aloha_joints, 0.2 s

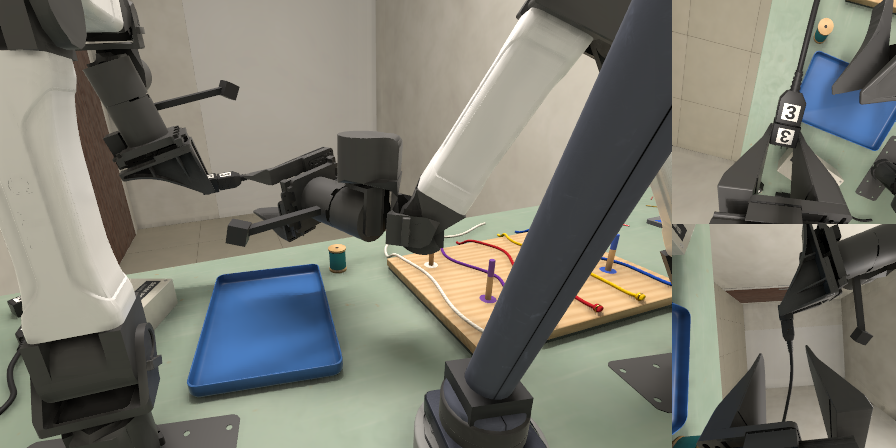R joints 67 26 125 -64 122 79, 327 183 163, 83 56 5, -12 10 99, 54. L joints -8 2 95 77 75 95, 379 260 172, 14 -24 -96, -97 -22 -9, 29. Camera -194 125 307, 93 -10 -36, -13 -99 -5
[-0.146, 0.039, 1.656, 1.336, 1.310, 1.649, 0.39, 1.165, 0.454, 2.177, -1.115, 2.137, 1.387, 0.72]

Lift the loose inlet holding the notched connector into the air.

[-0.131, 0.029, 1.667, 1.325, 1.317, 1.675, 0.26, 1.167, 0.459, 2.173, -1.118, 2.140, 1.386, 0.72]
